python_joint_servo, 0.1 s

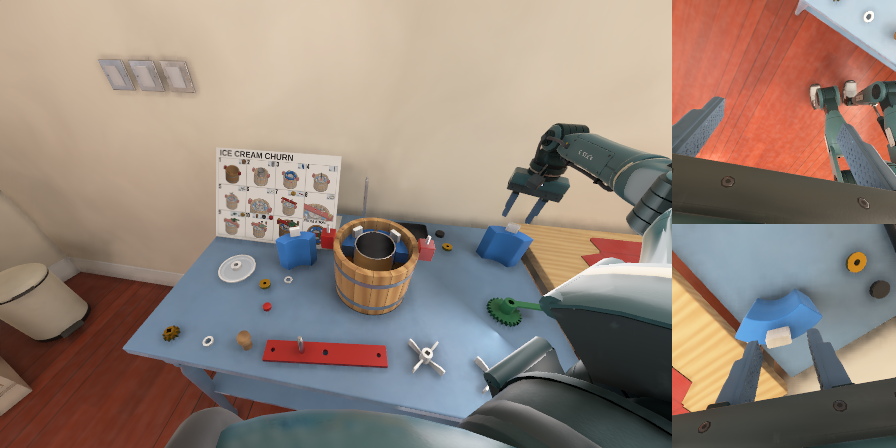R joints 87 79 -91 43 -86 87 24, 363 -715 172, 1 2 -100, 86 51 1, 45. L joints -21 124 29 111 121 -83 15, 387 328 331, 0 1 -100, -33 -94 -1, 110. Torso joints 367. Base. Head -26 39. Camera 107 -37 566, 70 -34 -63, -44 -90 0
right.servo_j([1.511, 1.375, -1.582, 0.757, -1.508, 1.520, 0.420])
right.gripper.move(0.045)
left.servo_j([-0.361, 2.163, 0.514, 1.943, 2.111, -1.456, 0.260])
left.gripper.move(0.110)
torso.move(0.367)
base.move(0.000, 0.000, 0.000)
head.move(-0.450, 0.680)

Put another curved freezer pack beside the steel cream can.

right.servo_j([1.503, 1.364, -1.580, 0.708, -1.509, 1.508, 0.373])
